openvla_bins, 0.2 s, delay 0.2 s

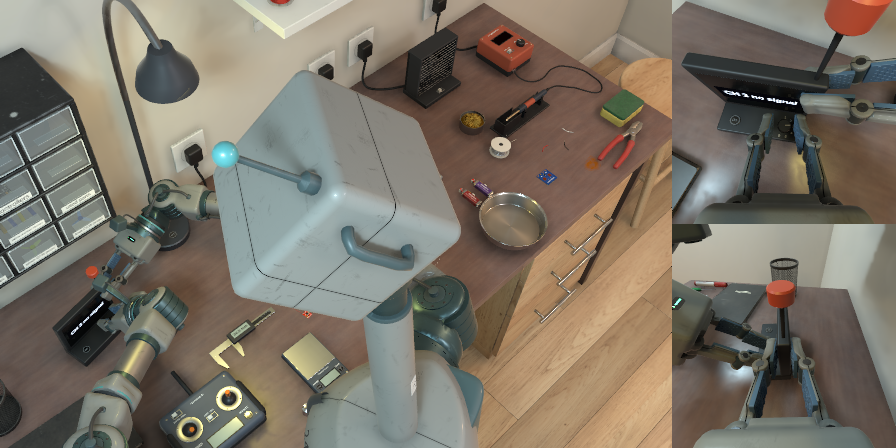R -459 128 1501, -55 82 -18, -81 -48 33, 16. L -445 185 1504, -65 15 75, 45 -72 53, 26. Base. Camera 1371, 1 -60 -80

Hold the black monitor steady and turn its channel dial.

128 128 128 128 128 128 26 128 128 128 128 128 128 70 128 128 128
